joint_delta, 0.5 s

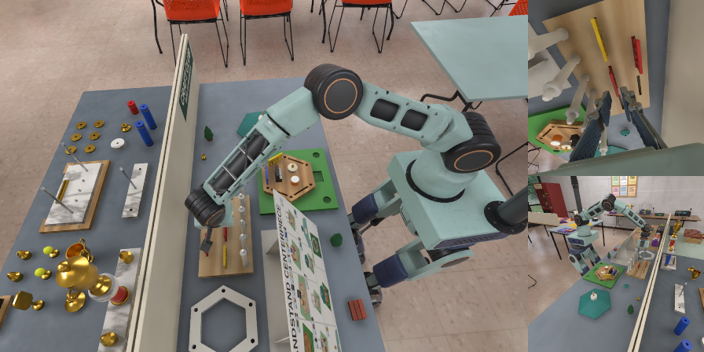R joints 12 61 29 74 -51 63 -53, 630 -37 859, -2 -31 -95, 100 -6 0, 22. Torso joints 391. Base. Camera 539 366 1659, -6 -57 -82, -99 14 -2

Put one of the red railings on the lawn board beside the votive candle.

R492532485493489474512500 B500500500
